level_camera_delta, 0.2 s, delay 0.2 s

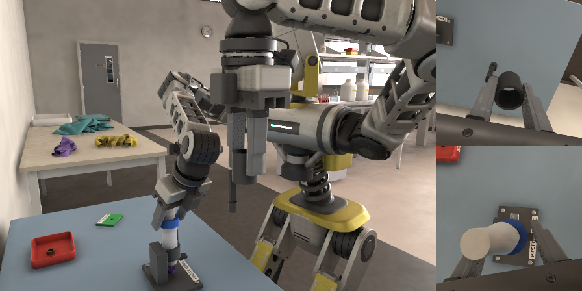R -109 300 646, -37 86 35, 69 0 72, 58. L 35 104 396, 0 100 0, 49 0 -87, 32. Base. Camera 1208, 0 20 98, 100 0 0

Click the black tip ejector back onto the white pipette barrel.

R500419498499504499500 L500500500500500500486 B500500500
